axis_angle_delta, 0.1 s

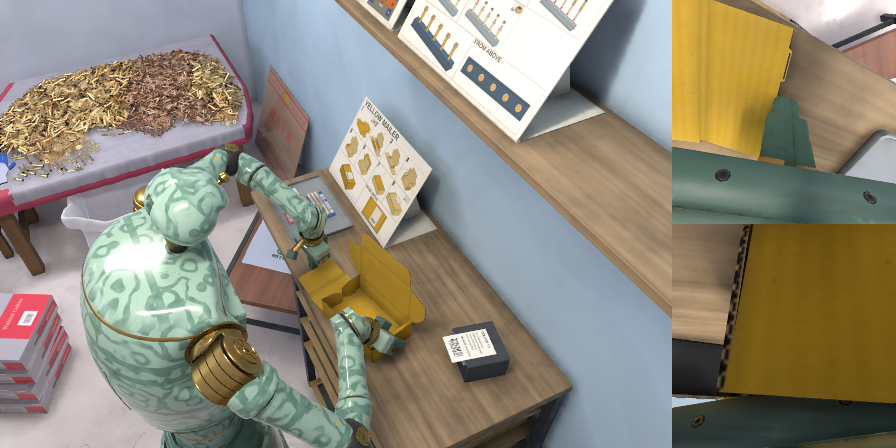R 517 -131 22, 66 -4 -75, -18 96 -21, 20. L 437 211 31, -1 8 -100, -19 98 8, 0. Base. Camera 21 -848 1346, 30 64 -71, 89 -46 -4

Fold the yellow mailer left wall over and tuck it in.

right position: 0.2 -0.1 -0.9; rotation: -0.19 -0.98 0.00 1.9; gripper: 1.7
left position: 0.1 -0.8 0.9; rotation: -0.99 -0.11 -0.03 7.4
base: 0.0 0.0 0.0
